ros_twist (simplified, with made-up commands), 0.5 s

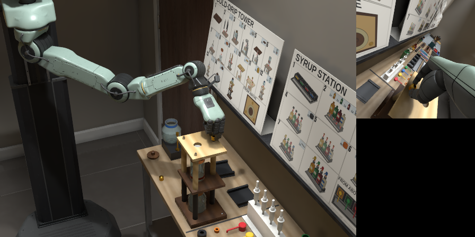R 666 561 371, 0 0 -100, 99 12 0, 6, tips 20 38 148, 21 73 150, 8 54 76, -13 51 67. Base. Camera 2197 -162 1520, -79 30 -54, 36 93 -1

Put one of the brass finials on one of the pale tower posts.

twist: {linear: {x: 0.001, y: 0.000, z: -0.011}, angular: {x: 0.00, y: 0.00, z: 0.00}}
gripper: {position: 0.000}
thumb: {thumb_x: -0.001, thumb_y: -0.005, thumb_z: 0.001}
index: {index_x: -0.001, index_y: 0.002, index_z: 0.001}
middle: {middle_x: 0.000, middle_y: 0.000, middle_z: 0.000}
ring: {ring_x: 0.000, ring_y: 0.000, ring_z: 0.000}
cmd_vel: {linear: {x: 0.000, y: 0.000}, angular: {z: 0.000}}
